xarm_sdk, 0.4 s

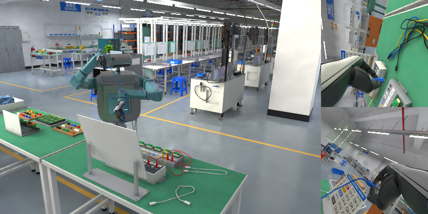R 583 -103 587, 66 9 -74, 75 -11 65, 1, tips 18 35 106, 19 55 108, 7 45 62. L 527 11 196, 44 38 -81, -69 73 -3, 0, tips 15 -38 124, 16 -58 125, 7 -45 63. Base. Camera 2350 -47 832, -94 18 -28, 18 98 1
right.set_servo_cartesian([582.9, -103.2, 587.0, 138.7, -7.9, 88.9])
right.set_gripper_position(5)
right.move_thumb(18.3, 34.8, 106.3)
right.move_index(18.8, 55.4, 107.7)
right.move_middle(6.7, 45.2, 62.4)
left.set_servo_cartesian([526.9, 11.4, 195.5, -177.8, 35.6, -135.3])
left.set_gripper_position(0)
left.move_thumb(15.3, -37.9, 123.9)
left.move_index(16.0, -58.3, 124.8)
left.move_middle(6.7, -44.7, 63.1)
base.move(0.0, 0.0, 0.0)

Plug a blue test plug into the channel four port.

right.set_servo_cartesian([581.2, -34.0, 578.0, 145.1, -12.0, 87.4])
right.set_gripper_position(0)
right.move_thumb(19.3, 50.7, 97.4)
right.move_index(23.0, 38.1, 92.9)
right.move_middle(6.8, 45.2, 62.3)
left.set_servo_cartesian([522.9, 115.4, 210.3, -177.8, 35.3, -130.9])
left.move_thumb(18.3, -61.4, 113.8)
left.move_index(20.1, -36.0, 115.0)
